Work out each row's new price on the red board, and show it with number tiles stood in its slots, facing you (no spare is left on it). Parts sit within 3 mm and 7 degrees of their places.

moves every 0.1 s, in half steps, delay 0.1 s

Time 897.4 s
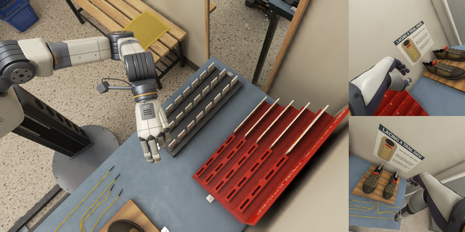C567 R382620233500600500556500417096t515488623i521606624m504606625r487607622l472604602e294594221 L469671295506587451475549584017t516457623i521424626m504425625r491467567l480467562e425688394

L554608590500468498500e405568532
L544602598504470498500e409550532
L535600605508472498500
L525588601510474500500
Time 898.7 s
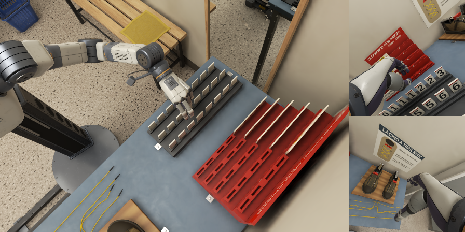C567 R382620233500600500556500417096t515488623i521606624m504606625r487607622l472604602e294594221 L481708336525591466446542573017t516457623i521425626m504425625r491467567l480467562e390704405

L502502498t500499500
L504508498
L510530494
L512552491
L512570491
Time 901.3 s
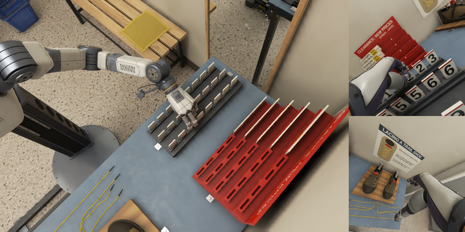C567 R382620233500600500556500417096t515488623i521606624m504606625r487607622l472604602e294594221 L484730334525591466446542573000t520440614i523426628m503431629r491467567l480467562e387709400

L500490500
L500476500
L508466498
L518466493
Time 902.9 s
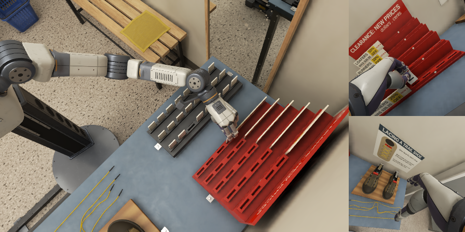C567 R382620233500600500556500417096t515488623i521606624m504606625r487607622l472604602e294594221 L520729321525591466446542573000t520440615i523427628m503432629r491467567l480467562e420701382

hold
hold
hold
L502502502504502500500
L504504504506506500500
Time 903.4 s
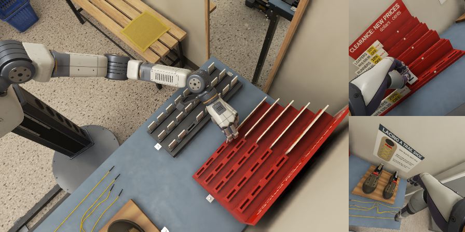C567 R382620233500600500556500417096t515488623i521606624m504606625r487607622l472604602e294594221 L520730321525591467446542573000t520440615i523427628m503432629r491467567l480467562e420701382

L504506502
L502508500
L500510500
L500512500
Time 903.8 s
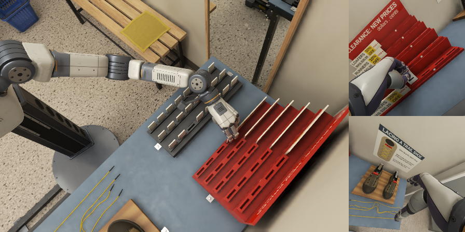C567 R382620233500600500556500417096t515488623i521606624m504606625r487607622l472604602e294594221 L520732321525591468448540575000t520440615i523427628m503432629r491467567l480467562e421700381

L500512500
L500512500
L500510500
L500508500
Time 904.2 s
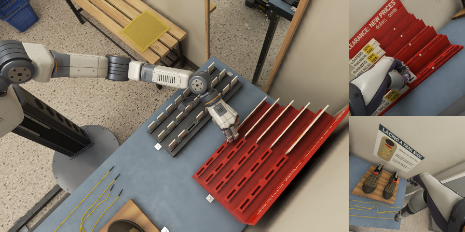C567 R382620233500600500556500417096t515488623i521606624m504606625r487607622l472604602e294594221 L520734321525591468448540575000t520440615i523427628m503432629r491467567l480467562e420701380

hold
hold
Lt498510505i498497499m500496500
Lt497511506m500497500
Lt497512506
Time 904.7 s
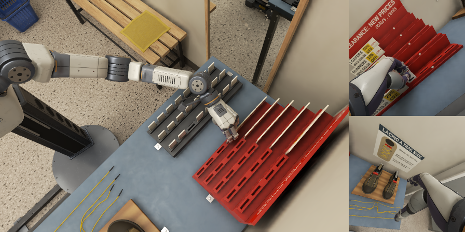C567 R382620233500600500556500417096t515488623i521606624m504606625r487607622l472604602e294594221 L520735321525591468448540575000t519444617i522426627m503431629r491467567l480467562e420701380

Lt497512505i499498500m500497500
Li500498499m501497499
Lt499505502
Lt500501500m501497499
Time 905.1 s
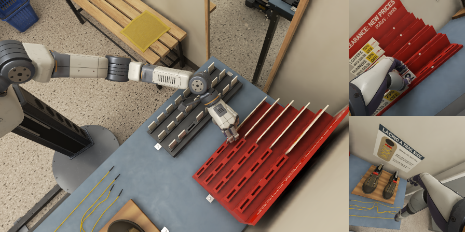C567 R382620233500600500556500417096t515488623i521606624m504606625r487607622l472604602e294594221 L520735321525591468448540575017t516457623i521423626m503427629r491467567l480467562e420701380

Li500502499
Lm500497499
Li500502500
Lm500497499
Lt500499500m500499499
L500498500
L500488500m500501499
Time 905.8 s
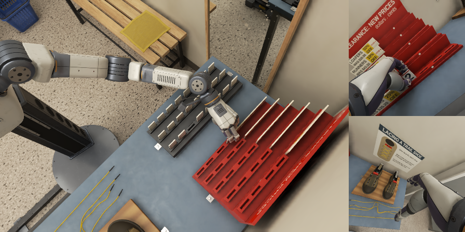C567 R382620233500600500556500417096t515488623i521606624m504606625r487607622l472604602e294594221 L520735321525591468448540575018t516457623i521425626m504423627r491467567l480467562e420701380

L498476500m500501499
L496464502m500501499
L488458505m500501499
L464458512
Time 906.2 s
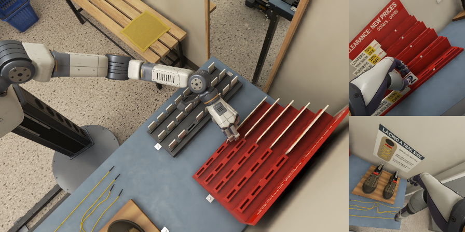C567 R382620233500600500556500417096t515488623i521606624m504606625r487607622l472604602e294594221 L519729322525591468448540575017t516456623i521425626m504424626r491467567l480467562e420700383

L437464519
L415470524
L403476524498498502500
L397484525
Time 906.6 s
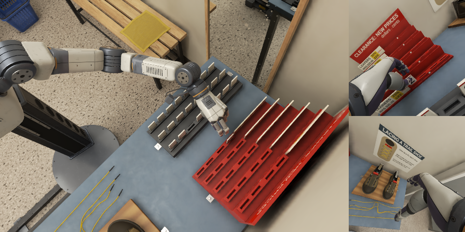C567 R382620233500600500556500417096t515488623i521606624m504606625r487607622l472604602e294594221 L505722326525591468448540575016t516456623i521425626m504425625r491467567l480467562e408703395

L397490525498498500500
L395498525496498500500
L395504525
L399510523
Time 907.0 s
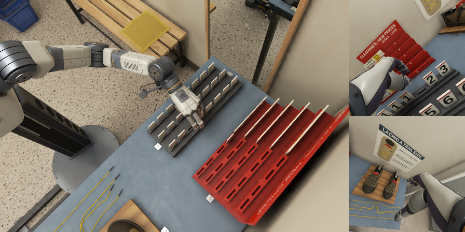C567 R382620233500600500556500417096t515488623i521606624m504606625r487607622l472604602e294594221 L486720330526591467446542573016t516456623i521425626m504425625r491467567l480467562e393706401

L405518520
L429530515498500502500
L456540510
L480546505
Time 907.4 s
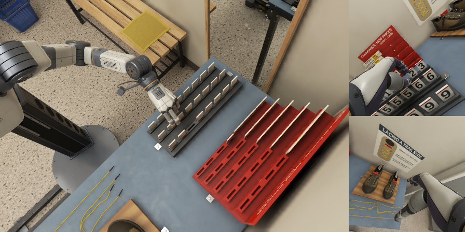C567 R382620233500600500556500417096t515488623i521606624m504606625r487607622l472604602e294594221 L466724335526591466446542572016t516456623i521425626m504425625r491467567l480467562e370708405

L494546500500500500500
L502534500
L502520500
hold
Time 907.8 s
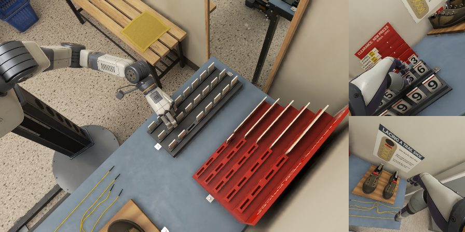C567 R382620233500600500556500417096t515488623i521606624m504606625r487607622l472604602e294594221 L465732335525591466446542572016t516456623i521425626m504425625r491467567l480467562e368709404

hold
hold
L500500500t502488495i501502501m499503501
hold
Li502503500
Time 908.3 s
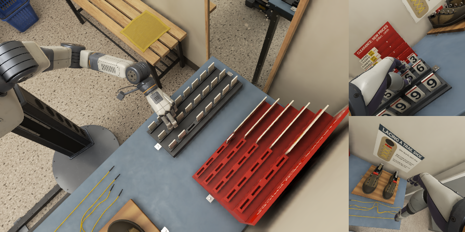C567 R382620233500600500556500417096t515488623i521606624m504606625r487607622l472604602e294594221 L465733335525591466446542573010t517451621i521425626m503426626r491467567l480467562e368709404

Lt502494496i501502500m500503500
Lt501496497i501502501m500503501
Lt501496497i500502501
Lt501495496m500503501
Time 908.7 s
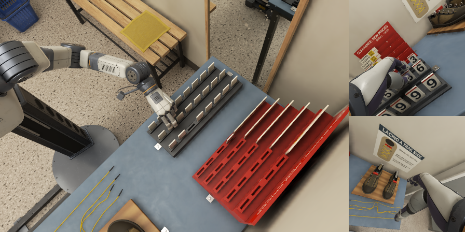C567 R382620233500600500556500417096t515488623i521606624m504606625r487607622l472604602e294594221 L465733335525591466446542573000t519443617i523427627m503429627r491467567l480467562e368709404

Lt502493495
Lt502493495
Lm500503500
Lt500495497i499503500
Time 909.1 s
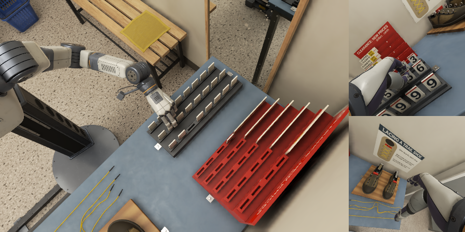C567 R382620233500600500556500417096t515488623i521606624m504606625r487607622l472604602e294594221 L465733335525591466446542573000t520440614i523427627m503431628r491467567l480467562e368709404

Lt500496498m500502500
L500498500t499496498
L500488500
L500474500
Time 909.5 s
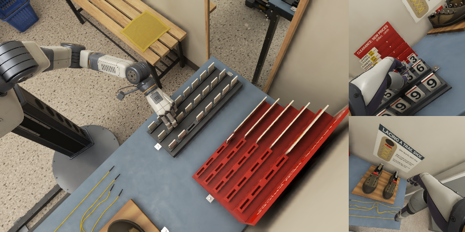C567 R382620233500600500556500417096t515488623i521606624m504606625r487607622l472604602e294594221 L465733335525591466446542572000t519440614i522427628m503431628r491467567l480467562e368709404

L504450498
L512430495
L531422487
L551432476e580494492
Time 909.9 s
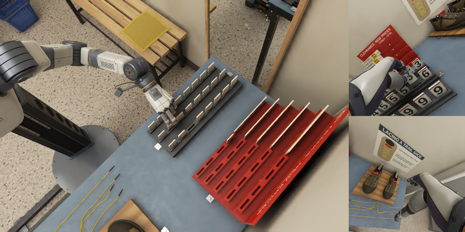C567 R382620233500600500556500417096t515488623i521606624m504606625r487607622l472604602e294594221 L466721335525591466446542573000t519440614i522427628m503431628r491467567l480467562e375706406

L573454467
L586476460
L594498456
L592514456
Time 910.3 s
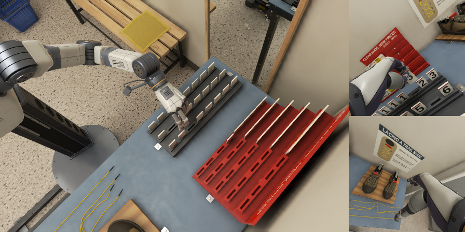C567 R382620233500600500556500417096t515488623i521606624m504606625r487607622l472604602e294594221 L480713328525591466446542573000t519440614i522427628m503431628r491467567l480467562e390706403

L588528458
L584538458
L576548460
L568552463
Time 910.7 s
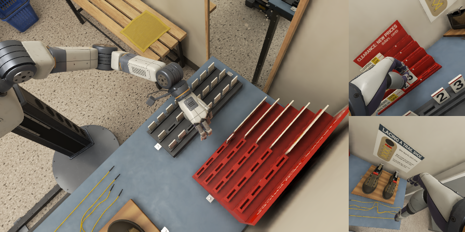C567 R382620233500600500556500417096t515488623i521606624m504606625r487607622l472604602e294594221 L498718319525591466446542573000t519440614i522427628m503431628r491467567l480467562e407703394

L551550472
L531540481
L515530487
L508520492
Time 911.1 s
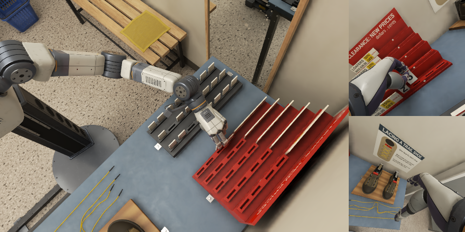C567 R382620233500600500556500417096t515488623i521606624m504606625r487607622l472604602e294594221 L510728313525591466446542573000t519439614i522427628m503431628r491467567l480467562e415703385

hold
hold
hold
L500502500
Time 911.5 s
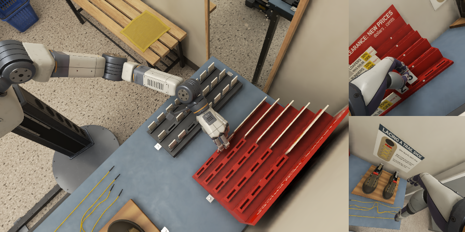C567 R382620233500600500556500417096t515488623i521606624m504606625r487607622l472604602e294594221 L511730312525591466446542573000t519439614i522427628m503431628r491467567l480467562e415704384

L500504500502500500500
L500508500504500500500
L500508500504500500500
L500510500
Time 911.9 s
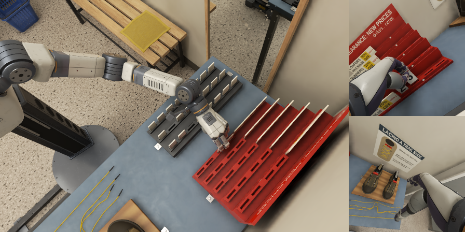C567 R382620233500600500556500417096t515488623i521606624m504606625r487607622l472604602e294594221 L511731312525591467446541573000t519439614i522427628m503431628r491467567l480467562e415704384

L500510500
L500512500
L500510500
L500510500
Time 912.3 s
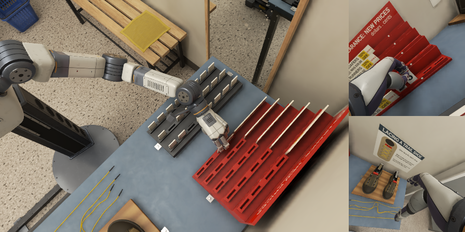C567 R382620233500600500556500417096t515488623i521606624m504606625r487607622l472604602e294594221 L511733312525591468446541573000t519439614i522427628m503431628r491467567l480467562e415704383

L500510500
L500508500
hold
hold
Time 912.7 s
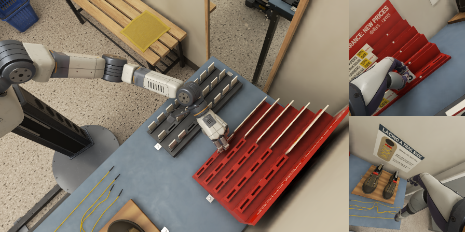C567 R382620233500600500556500417096t515488623i521606624m504606625r487607622l472604602e294594221 L511735312525591468446541573000t519439614i522427628m503431628r491467567l480467562e415705383

Lt498510505i498498499m500497500
Lt499512506
Lm500497500
Lt498512505i500498499m500497499
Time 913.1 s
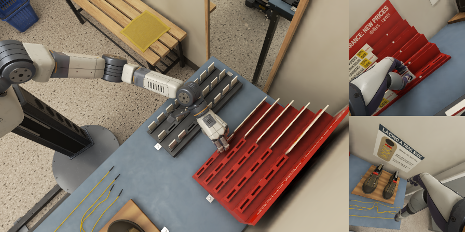C567 R382620233500600500556500417096t515488623i521606624m504606625r487607622l472604602e294594221 L511735312525591468446541573008t518449620i520425627m503428628r491467567l480467562e415705383

Li501498499m501497499
Lt498505503
Li501500499m501497499
Li500501499
Lm500499499
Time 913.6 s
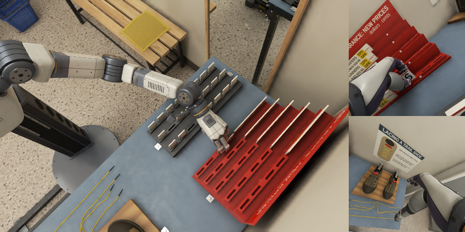C567 R382620233500600500556500417096t515488623i521606624m504606625r487607622l472604602e294594221 L511735312525591468446541573018t516457623i521424625m504425627r491467567l480467562e415705383

Li500501500m500501499
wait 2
L500488500
L500474500
L498460504
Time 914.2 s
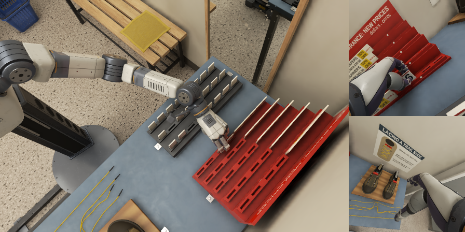C567 R382620233500600500556500417096t515488623i521606624m504606625r487607622l472604602e294594221 L511732312525591468446541573017t516457624i521425625m504425626r491467567l480467562e415704383

L495456514
L488454539
L483454565
L480460589
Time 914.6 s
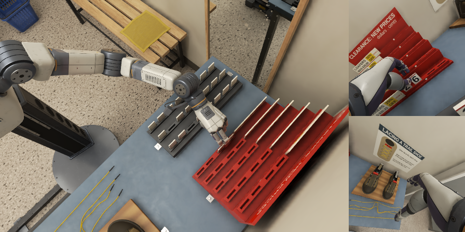C567 R382620233500600500556500417096t515488623i521606624m504606625r487607622l472604602e294594221 L509723320526591468446541573017t516457624i521425625m504425626r491467567l480467562e413701391

L479472601498500500500
L479484607
L479494609
L481500609
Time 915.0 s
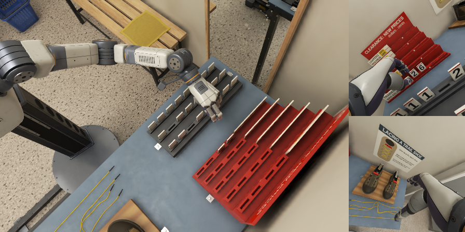C567 R382620233500600500556500417096t515488623i521606624m504606625r487607622l472604602e294594221 L504718342526591467446542573017t516457624i521425625m504425626r491467567l480467562e405700401

L483508609498500502500
L483514605
L485524601
L488534579
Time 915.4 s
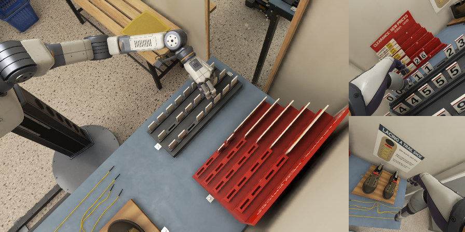C567 R382620233500600500556500417096t515488623i521606624m504606625r487607622l472604602e294594221 L500721364526591466446542572017t516457624i521425625m504425626r491467567l480467562e398700406

L492542550
L497546524
L500544508
L500534500
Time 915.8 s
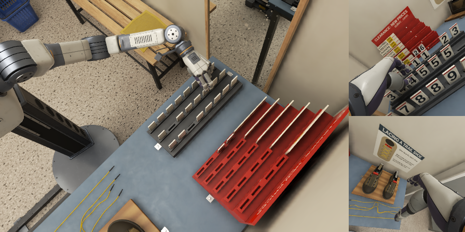C567 R382620233500600500556500417096t515488623i521606624m504606625r487607622l472604602e294594221 L499729371525591466446542572017t516457624i521425625m504425626r491467567l480467562e396701405

L500522498
L500510500
hold
hold
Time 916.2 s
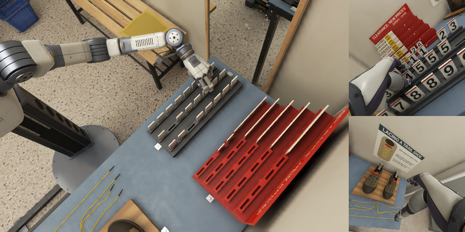C567 R382620233500600500556500417096t515488623i521606624m504606625r487607622l472604602e294594221 L499733371525591466445542573017t516457624i521425625m504425626r491467567l480467562e396703404

Lt502489495i500502500m500503500
Li501502501m499503501
Lt502489496i501502501
Lt502493496i501502501m499503501
Lt501494496i501502500
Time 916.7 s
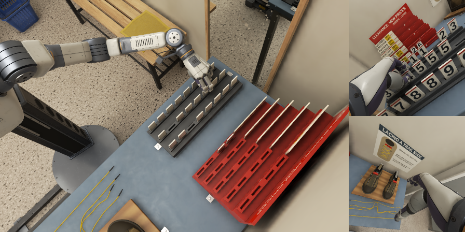C567 R382620233500600500556500417096t515488623i521606624m504606625r487607622l472604602e294594221 L499733371525591467445542573002t518445619i522427626m503428627r491467567l480467562e396703404

Lt501496497i500502500
Lt501496496i500502500m500503500
Lt501495495
Lt501494495
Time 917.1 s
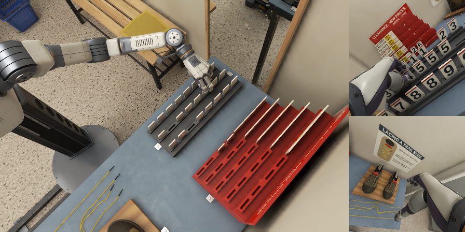C567 R382620233500600500556500417096t515488623i521606624m504606625r487607622l472604602e294594221 L499733371525591467445542573000t519442615i523428626m503430627r491467567l480467562e396703404

Lt501494496m501503500
Lt500496498i500503500
hold
L500498500
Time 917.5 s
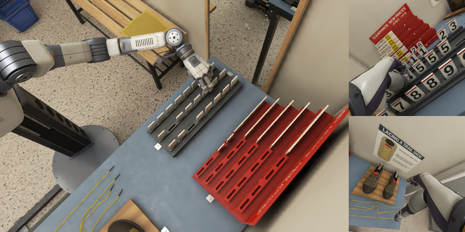C567 R382620233500600500556500417096t515488623i521606624m504606625r487607622l472604602e294594221 L499733371525591467445542573000t520440614i523427627m504431627r491467567l480467562e396703404

L500488500
L500472498
L500446492
L497426480
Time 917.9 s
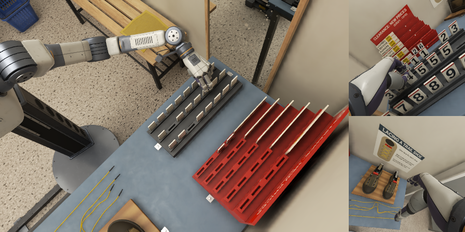C567 R382620233500600500556500417096t515488623i521606624m504606625r487607622l472604602e294594221 L499727371525591467445542573000t520440614i523427627m504431628r491467567l480467562e396701405

L498424454
L497436428
L496458408
L497476396
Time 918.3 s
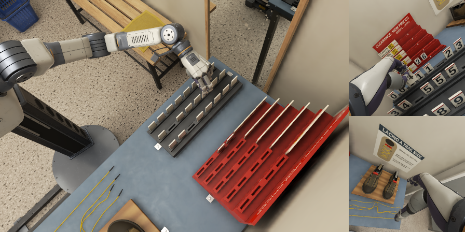C567 R382620233500600500556500417096t515488623i521606624m504606625r487607622l472604602e294594221 L499714357525591467445542573000t520440614i523427627m504431628r491467567l480467562e398699406

L497490390
L497502390
L497514392
L497520394
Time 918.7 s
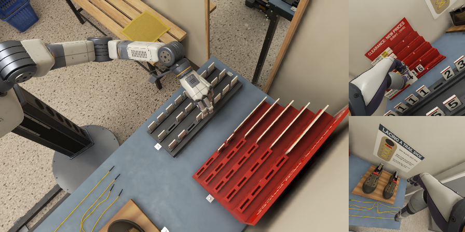C567 R382620233500600500556500417096t515488623i521606624m504606625r487607622l472604602e294594221 L498714334525591467445541573000t520440614i523427627m504431628r491467567l480467562e403700401

L499526394
L501532396
L504540404
L506546412
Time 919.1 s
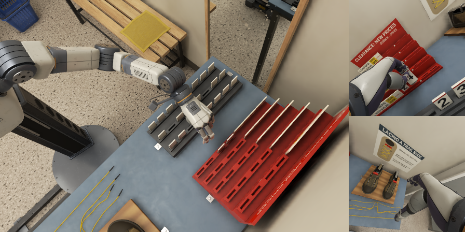C567 R382620233500600500556500417096t515488623i521606624m504606625r487607622l472604602e294594221 L498719315525591467445542573000t520440614i523427627m504431628r491467567l480467562e408703395

L507544434
L506538456
L505528476
L505518488
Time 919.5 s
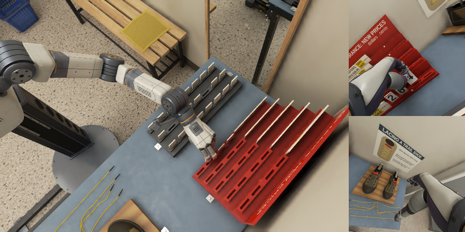C567 R382620233500600500556500417096t515488623i521606624m504606625r487607622l472604602e294594221 L500728302525591467445541573000t520440614i523427627m504431628r491467567l480467562e411706385

L504510496
L500504500
hold
hold
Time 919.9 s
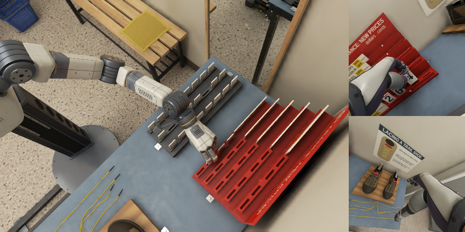C567 R382620233500600500556500417096t515488623i521606624m504606625r487607622l472604602e294594221 L500730301525591467445542573000t520440614i523427627m504431628r491467567l480467562e411707383

L500500500498500498500
L500504500498500496500
L500508502498500494500
L500510502498500496500
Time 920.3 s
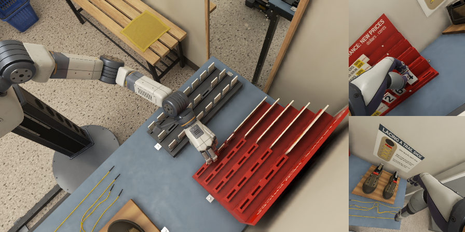C567 R382620233500600500556500417096t515488623i521606624m504606625r487607622l472604602e294594221 L500731301527590466447544572000t520440614i523427627m504431628r491467567l480467562e410708383

L500512502
L500512500
L500512500
L500510500
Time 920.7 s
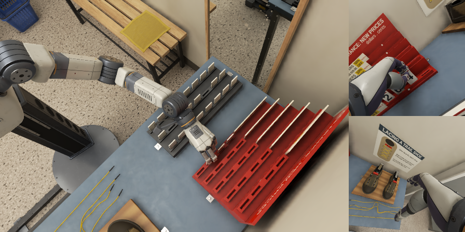C567 R382620233500600500556500417096t515488623i521606624m504606625r487607622l472604602e294594221 L500733301528589465447545572000t520440614i523427627m504431628r491467567l480467562e409708383

L500510500
L500510500
L500508500
hold
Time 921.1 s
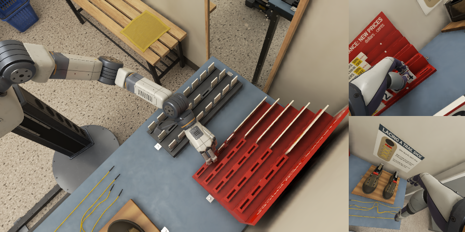C567 R382620233500600500556500417096t515488623i521606624m504606625r487607622l472604602e294594221 L500735301528589465447545572000t520440614i523427627m504431628r491467567l480467562e409709383

hold
hold
Lt498511506i500501500m500497500
Li500501500
Lt498511506i500499500
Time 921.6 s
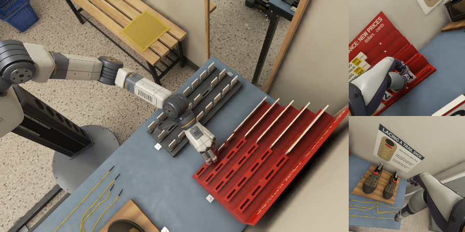C567 R382620233500600500556500417096t515488623i521606624m504606625r487607622l472604602e294594221 L500735301528589465447545572000t519443616i523427627m504430627r491467567l480467562e409709383

Lt498511505m500497500
Lt498507503i499498499m500497499
Li499497499
Lm500497499
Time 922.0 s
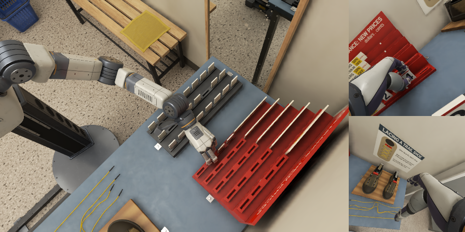C567 R382620233500600500556500417096t515488623i521606624m504606625r487607622l472604602e294594221 L500735301528589465447545572013t517455622i522426627m504427627r491467567l480467562e409709383

Li499499499
Lm500499499
hold
hold
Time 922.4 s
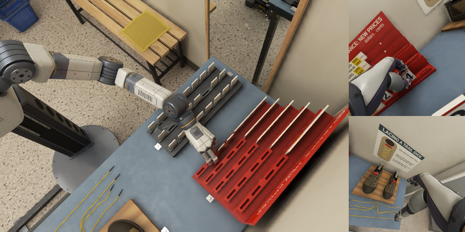C567 R382620233500600500556500417096t515488623i521606624m504606625r487607622l472604602e294594221 L500735301528589465447545572017t516456622i521425625m504424626r491467567l480467562e409709383

hold
L500486500
L500474500
L500462504
